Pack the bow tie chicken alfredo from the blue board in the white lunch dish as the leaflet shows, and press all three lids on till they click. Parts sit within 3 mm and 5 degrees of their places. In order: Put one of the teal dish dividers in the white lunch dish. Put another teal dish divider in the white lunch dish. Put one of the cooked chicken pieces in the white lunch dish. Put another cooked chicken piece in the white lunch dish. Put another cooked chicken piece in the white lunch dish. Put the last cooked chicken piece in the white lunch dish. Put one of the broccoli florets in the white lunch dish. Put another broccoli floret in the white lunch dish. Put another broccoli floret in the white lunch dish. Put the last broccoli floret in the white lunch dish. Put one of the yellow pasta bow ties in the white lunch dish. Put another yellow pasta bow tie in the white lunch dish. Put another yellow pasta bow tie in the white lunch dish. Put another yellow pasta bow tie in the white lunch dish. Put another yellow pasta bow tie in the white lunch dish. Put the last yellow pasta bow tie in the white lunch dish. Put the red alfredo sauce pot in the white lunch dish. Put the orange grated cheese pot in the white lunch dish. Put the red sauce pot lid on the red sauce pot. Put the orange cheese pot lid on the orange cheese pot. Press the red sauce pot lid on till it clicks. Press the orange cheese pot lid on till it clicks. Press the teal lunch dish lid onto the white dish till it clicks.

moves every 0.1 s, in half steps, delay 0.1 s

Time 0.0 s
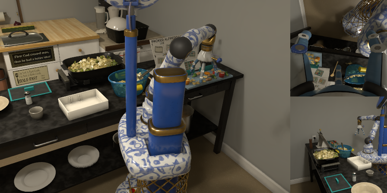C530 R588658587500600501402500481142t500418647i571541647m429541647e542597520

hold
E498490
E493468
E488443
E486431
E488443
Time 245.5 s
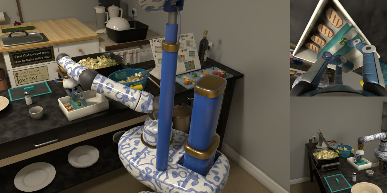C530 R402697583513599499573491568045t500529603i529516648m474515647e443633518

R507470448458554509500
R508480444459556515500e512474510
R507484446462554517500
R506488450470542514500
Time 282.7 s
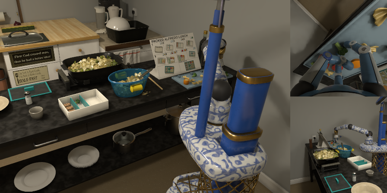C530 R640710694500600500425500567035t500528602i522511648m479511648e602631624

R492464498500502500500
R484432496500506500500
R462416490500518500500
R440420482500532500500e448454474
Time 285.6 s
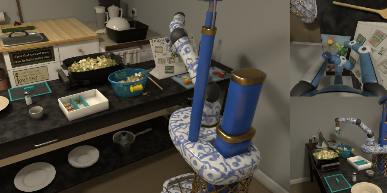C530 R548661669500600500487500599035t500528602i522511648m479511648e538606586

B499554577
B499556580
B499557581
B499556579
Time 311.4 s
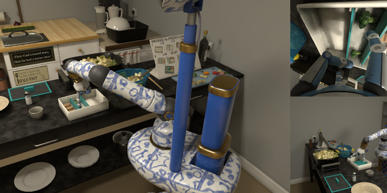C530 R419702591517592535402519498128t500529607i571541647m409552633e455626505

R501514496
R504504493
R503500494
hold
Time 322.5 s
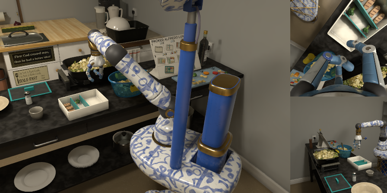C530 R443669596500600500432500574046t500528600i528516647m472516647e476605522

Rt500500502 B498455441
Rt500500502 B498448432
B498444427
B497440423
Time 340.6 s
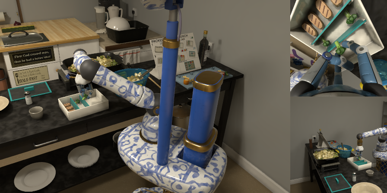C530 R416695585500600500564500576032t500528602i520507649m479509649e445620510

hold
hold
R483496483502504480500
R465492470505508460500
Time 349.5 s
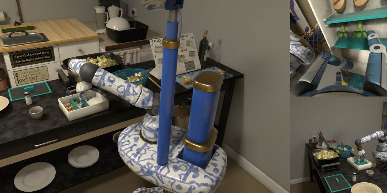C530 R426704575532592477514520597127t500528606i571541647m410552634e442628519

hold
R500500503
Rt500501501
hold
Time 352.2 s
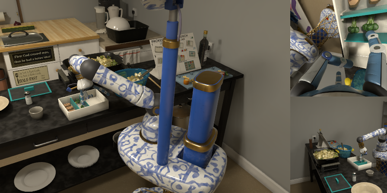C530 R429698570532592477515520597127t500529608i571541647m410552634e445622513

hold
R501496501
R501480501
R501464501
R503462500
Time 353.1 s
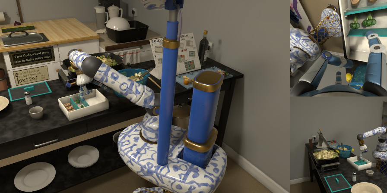C530 R429690570532592477515519597127t500529608i571541647m410552634e447618513

hold
hold
R489500471e498500476
R480506445500502500500e497500456
R483534454
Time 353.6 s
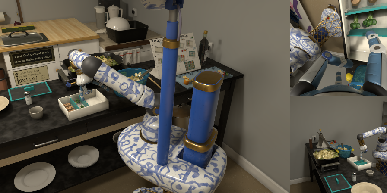C530 R428690566532592477515520597127t500529608i571541647m410552634e446618509

R494560480
R498560496
R500544497
R501526501
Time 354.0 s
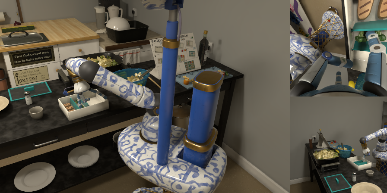C530 R426701561532592476515520597127t500529608i571541647m410552634e444622508

R500514503
R500508506
R502504507
hold
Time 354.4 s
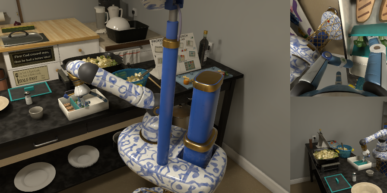C530 R426704562532592476515520597127t500529608i571541647m410552634e443623509

R501500501
R501500499
R500494497
R500464497
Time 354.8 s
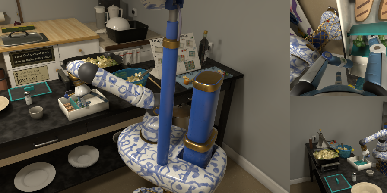C530 R427704562532592476515520597127t500529608i571541647m410552634e444623508

R500434500e514476494
R500430500
R500444500
R500468500
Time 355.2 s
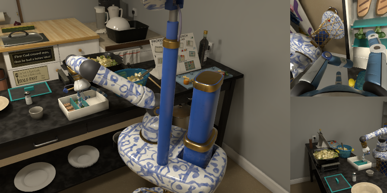C530 R426692562531592477515519597127t500529608i571541647m410552634e447618508

hold
hold
hold
hold
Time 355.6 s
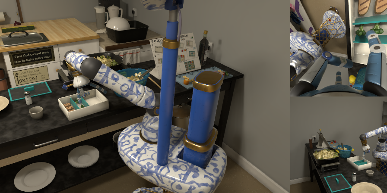C530 R426690562532592476515520597127t500529608i571541647m410552634e447617508

R512500514
R523502525
R522502526
R516500518
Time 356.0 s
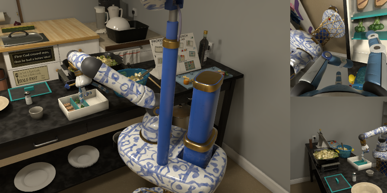C530 R430690566532592476515520597127t500529608i571541647m410552634e447617510

R509500511
hold
hold
hold
hold
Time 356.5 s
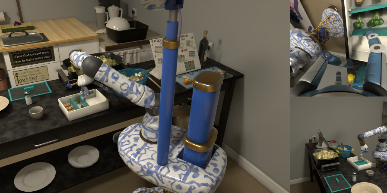C530 R431690567532592476515520597127t500529608i571541647m410552634e447617511

R516500480
R530504465e510482457
R529518467
R516534480
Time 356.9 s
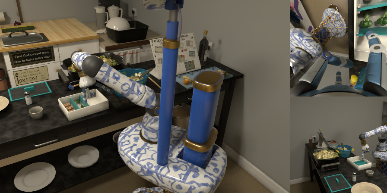C530 R435692562531592477515519597127t500529608i571541647m410552634e449615505

R507536493
R500526497
R496514499
R491506497
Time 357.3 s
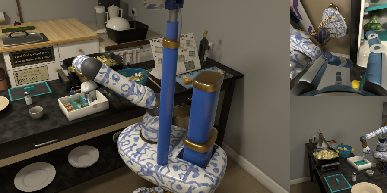C530 R436698561532592476515520597127t500529608i571541647m410552634e447616505

hold
Ri501501499
R501498501
R503496503
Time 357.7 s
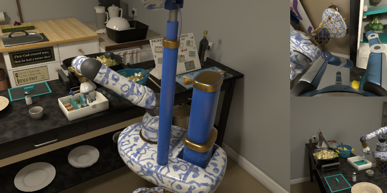C530 R435698561532592476515520597127t500529608i571541647m410552634e447617505

R503480500
R503464500
R501462499
R500472500i500499500
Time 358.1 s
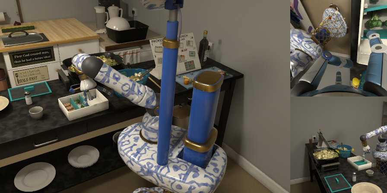C530 R436692561532592477515519597128t500529608i572542646m410552634e449614504

R500484500
hold
hold
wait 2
R470500502e487518505
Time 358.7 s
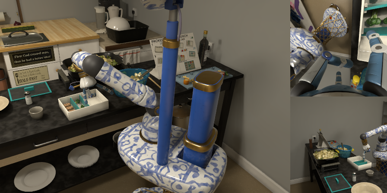C530 R436690561532592476515519597127t500529608i571541646m410552634e450613504

R444504504501498499500
R451530503
R473552502
R490552502
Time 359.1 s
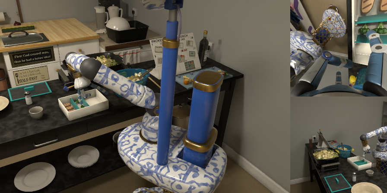C530 R427696561533592477515519597127t500529608i571541646m410552634e445620507

R497538500
R504520498
R507506498
hold
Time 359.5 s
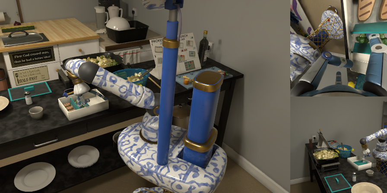C530 R427701561533592477515519597127t500529608i571541646m410552634e444621507

hold
hold
R499496501
R497474500
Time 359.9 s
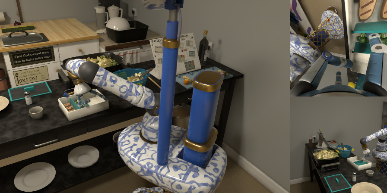C530 R427701561533592477515519597127t500529608i571541646m410552634e444621507

R501452501e510484498
R512448511e511482503
R522458521e512482511
R523474525e507488515
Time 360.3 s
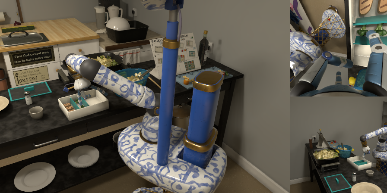C530 R430690564532592477515519597127t500529608i571541646m410552634e447617508

R522490521e503494514
R513498512e500500508
R504500504
R500500500500500500500
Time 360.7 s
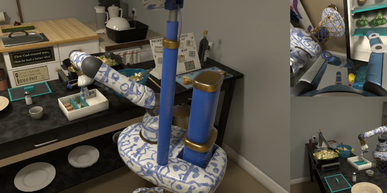C530 R432690566532592477515519597127t500529608i571541646m410552634e447617509

hold
hold
R501480523505486510500
R503458547510468518500
R505442562513454527500
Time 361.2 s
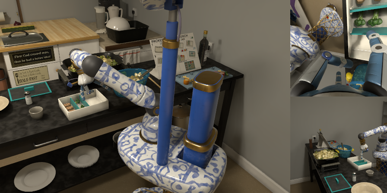C530 R432686571529594483503516599127t500529608i571541646m410552634e450613510

R505440565514444532500
R505440568512442536500e553440511
R506444564508446535500e552448521
R503454552505460527500
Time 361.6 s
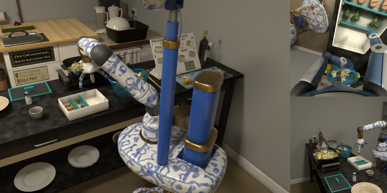C530 R432674585508600498461504592127t500529608i571541646m410552634e460601513

R502466538503476517500
R499482521502488507500
hold
R500500500500500500500
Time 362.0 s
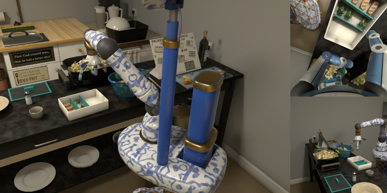C530 R432669591500600500450500587127t500529608i571541646m410552634e464599516

hold
hold
hold
Ri496499500m505497504
Ri489494503m516491511
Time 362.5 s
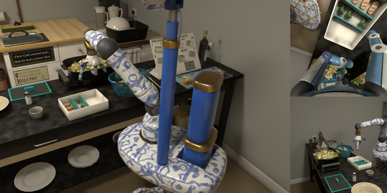C530 R432669591500600500451500587126t500529608i570540646m411552635e464598516

Ri480489506m517490511
Ri480489504m518489510
Ri480489503m519489508
Rt500499495i483490501m519489507
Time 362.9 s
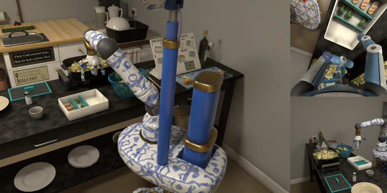C530 R432669591500600500451500587093t500529608i548528651m432539647e464598516

Rt500499496i486492499m520489505
Rt500499497i490494498m520489503
Rt500499496i493496498m516491501
Ri494496497m512493500
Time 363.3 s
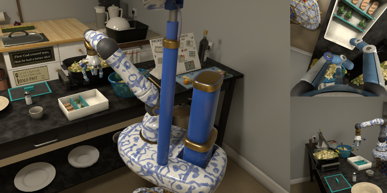C530 R432669591500600500451500587063t500528603i534520650m455526652e464598516

Rt500500496i494496497m509495499
Rt500500498m507496498
Rm506496498
Rm505497497 B500498498
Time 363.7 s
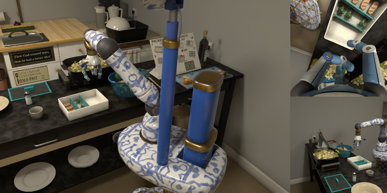C530 R432669591500600500451500587051t500528599i528516647m465520651e464598516

Rt500500501m505497497 B499493494
Rm505497497 B497487489
Rt500500502 B496482485
B495477480
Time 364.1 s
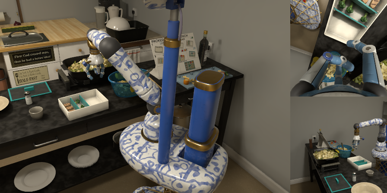C530 R438669597500600500453500588047t500528600i528516647m471517647e468598522

Rt500501502 B494471475
B493466472
B492462468
B491459465
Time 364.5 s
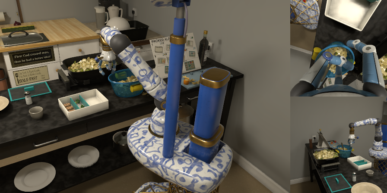C530 R456669615500600500461500592047t500529602i528516647m472516647e480598537

B490455461
B489451458
B488448456
B488446454
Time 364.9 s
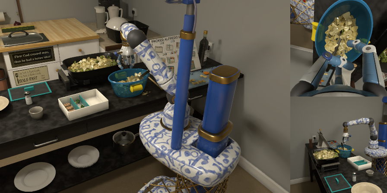C530 R486669637500600500472500596047t500529602i528516647m472516647e500598557

B487444452
B487443451
B487442451
B487442451
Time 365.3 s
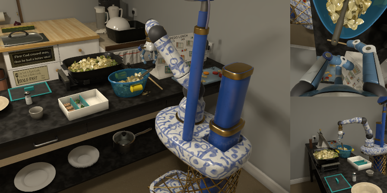C530 R524669659500600500486500599047t500529602i528516647m472516647e526598579

B486442450
B486442450
B487443452
B488445453
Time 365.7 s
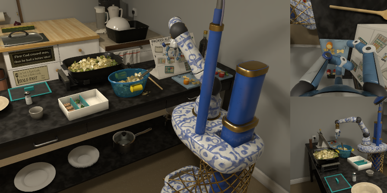C530 R570669678500600500502500600047t500529602i528516647m472516647e556598596

B488448455
B489450458
B490453460
B491457463
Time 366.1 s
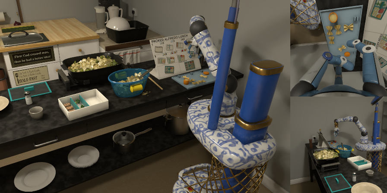C530 R603669686500600500513500599047t500529602i528516647m472516647e584598607

B491461467
B492465471
B493470474
B495475479
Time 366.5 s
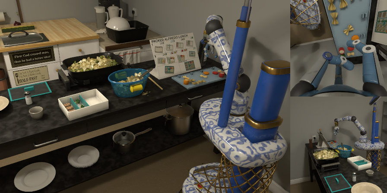C530 R631669689500600500522500598047t500529602i528516647m472516647e604598612

B496480483
B497485487
B498491492
hold
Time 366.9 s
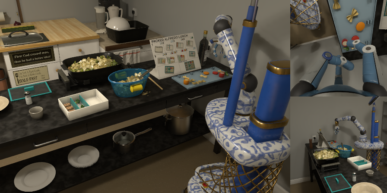C530 R643669690500600500526500597047t500529602i528516647m472516647e613598614

hold
hold
hold
R520520516498488500500
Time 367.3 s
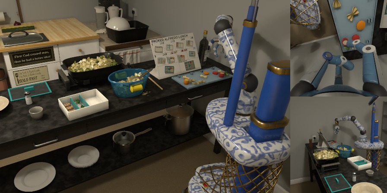C530 R643669690500600500526500597047t500529602i528516647m472516647e613598614

R539542533494474502500
R553556547490462502500
R557562551490452502500
R557562551488446500500
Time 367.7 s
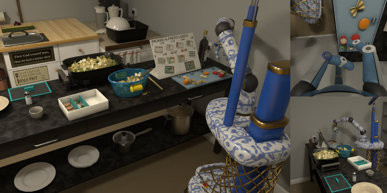C530 R652680698500600493500507600047t500529602i528516647m472516647e621607628

R557562551488446500500
R559564549490448498500
R557560547492454498500
R543548537494466498500
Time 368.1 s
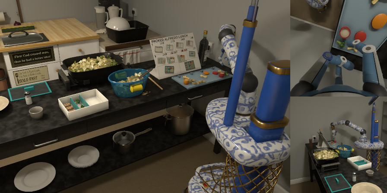C530 R665693708505599485465516592047t500529602i528516647m472516647e632622642

R531534527498478498500
R514516514
hold
hold
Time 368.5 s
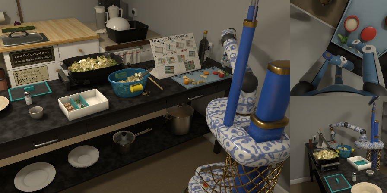C530 R669697712508598484456518588047t500529602i528516647m472516647e636627646

hold
R502500500
Re496506502
hold
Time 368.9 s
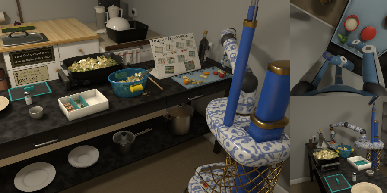C530 R669697712508599485456517588047t500529602i528516647m472516647e636627646

hold
R490522488500510500500
R482544478500518500500
R484550482500514500500
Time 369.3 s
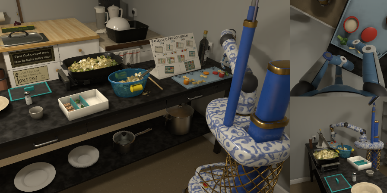C530 R666703709506599484463517591047t500529602i528516647m472516647e633627645

R494540492
R500530496
R500522498
R500512500
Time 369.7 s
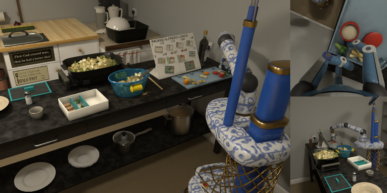C530 R666709709506599484464517592047t500529602i528516647m472516647e631629646

hold
hold
hold
hold
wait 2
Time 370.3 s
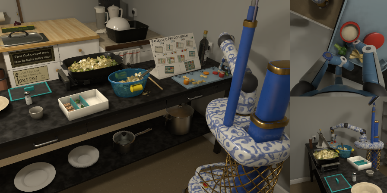C530 R666710709506599484464517592047t500529602i528516647m472516647e631629646

R502500500
hold
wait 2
Ri497498501m503498501
hold
